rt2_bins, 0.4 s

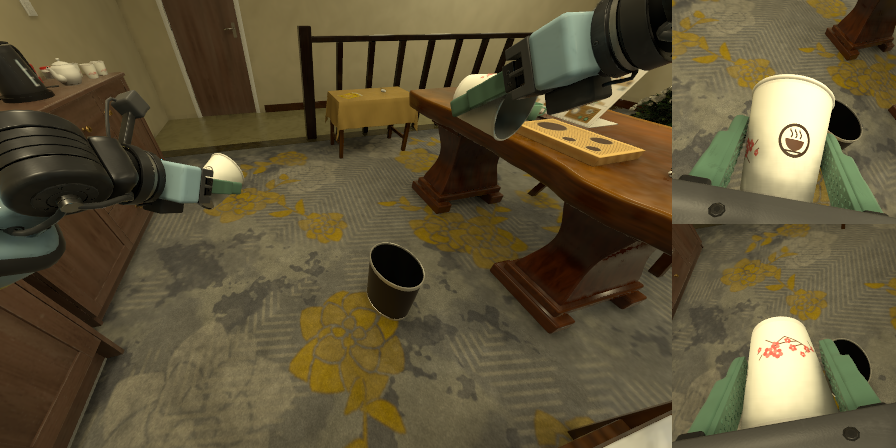R 587 -189 1073, 74 33 -58, 42 -91 2, 58. L 604 207 935, 78 -26 -57, -32 -95 0, 59. Base. Head 0 41. Camera 246 0 1158, 75 0 -66, 0 -100 0

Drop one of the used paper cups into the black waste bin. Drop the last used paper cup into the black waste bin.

0 128 128 128 128 128 128 121 128 128 128 128 128 128 121 167 131 125 128 128
